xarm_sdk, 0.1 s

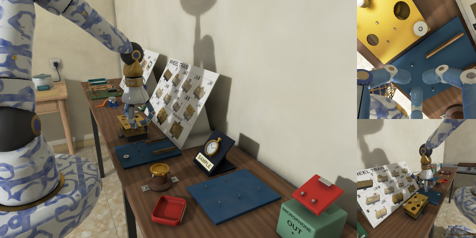R 392 178 948, 0 0 -100, 41 -91 0, 20, tips 0 -18 133, 16 9 132, -16 9 133. Base. Camera 189 -604 1303, 39 84 -38, 90 -43 -1
arm.set_servo_cartesian([392.4, 178.1, 948.2, 179.9, 0.1, 24.1])
arm.set_gripper_position(121)
arm.move_thumb(0.0, -18.0, 132.6)
arm.move_index(15.6, 9.1, 132.5)
arm.move_middle(-15.6, 9.4, 132.7)
base.move(0.0, 0.0, 0.0)

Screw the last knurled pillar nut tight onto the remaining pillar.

arm.set_servo_cartesian([383.7, 166.8, 947.7, 180.0, 0.3, 41.6])
arm.move_index(16.0, 9.1, 132.8)
arm.move_middle(-15.6, 9.4, 132.8)
base.move(0.0, 0.1, 0.0)
